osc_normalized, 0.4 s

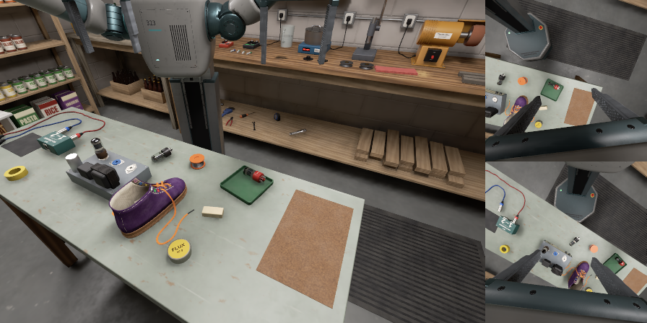R 439 -64 377, 0 0 -100, 0 100 0, 128. L 499 424 367, 0 0 -100, 0 100 0, 128. Base. Camera 1113 354 527, -78 -7 -62, -8 100 -2

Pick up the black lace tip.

[-0.020, 0.034, 0.012, -0.004, -0.002, 0.000, -1.00, -0.021, 0.035, 0.000, -0.004, -0.002, 0.000, -1.00, 0.006, 0.368, -0.117]
